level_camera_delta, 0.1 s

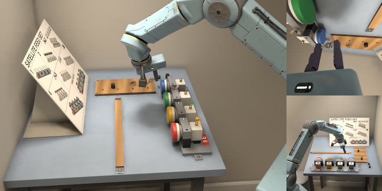R 8 582 1132, 17 93 33, -96 23 -17, 30. Base. Camera 692, 0 49 87, 100 1 0

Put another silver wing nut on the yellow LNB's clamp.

R524498473468484477492 B500500500
